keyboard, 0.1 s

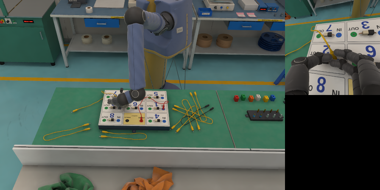R -149 1120 1102, -21 76 61, 97 24 4, 0, tips 0 -13 160, 15 12 161, -15 3 156. Base. Camera 1194, 1 68 73, 100 -2 0

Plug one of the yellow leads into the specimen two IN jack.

> d1 f2 s1
